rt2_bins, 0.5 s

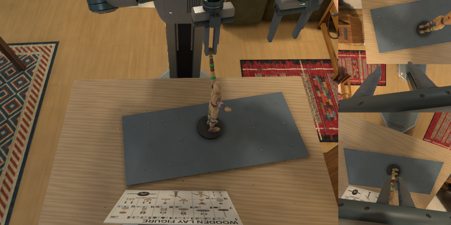R 486 97 382, 18 3 -98, -17 99 0, 18. L 444 353 407, 0 0 -100, 16 -99 0, 80. Base. Camera 1128 7 1089, -48 -6 -88, -3 100 -6

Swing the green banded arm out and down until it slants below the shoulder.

0 110 126 85 128 128 128 255 128 128 128 128 128 128 97 128 128 128
